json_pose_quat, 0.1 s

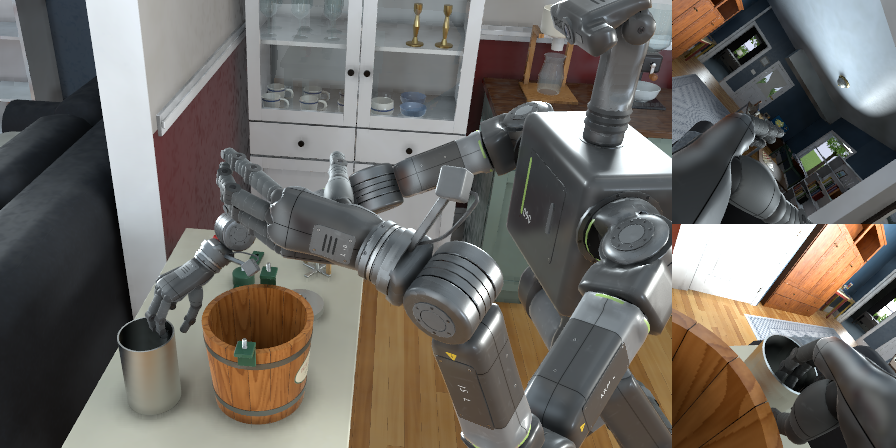R 713 -87 149, 22 14 -97, 82 52 26, 30, tips 15 24 124, 24 70 125, 6 69 125, -10 40 66, -21 39 60. L 504 304 679, 25 -96 16, -96 -27 -11, 96, tips 15 12 123, 21 -106 124, 4 -106 125, -13 -107 122, -28 -104 102. Base. Camera 517 924 964, -9 -86 -50, -100 9 4
{"right": {"position": [0.713, -0.087, 0.149], "rotation": [0.064, 0.478, 0.869, 0.115], "gripper": 0.030, "thumb": [0.015, 0.024, 0.124], "index": [0.024, 0.070, 0.125], "middle": [0.006, 0.069, 0.125], "ring": [-0.010, 0.040, 0.066], "little": [-0.021, 0.039, 0.060]}, "left": {"position": [0.504, 0.304, 0.679], "rotation": [0.433, 0.491, -0.423, 0.627], "gripper": 0.096, "thumb": [0.015, 0.012, 0.123], "index": [0.021, -0.106, 0.124], "middle": [0.004, -0.106, 0.125], "ring": [-0.013, -0.107, 0.122], "little": [-0.028, -0.104, 0.102]}, "base": [0.000, 0.000, 0.000]}

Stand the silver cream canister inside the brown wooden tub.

{"right": {"position": [0.714, -0.087, 0.148], "rotation": [0.065, 0.478, 0.868, 0.116], "index": [0.024, 0.069, 0.125]}, "left": {"position": [0.504, 0.303, 0.679], "rotation": [0.432, 0.491, -0.424, 0.627]}}
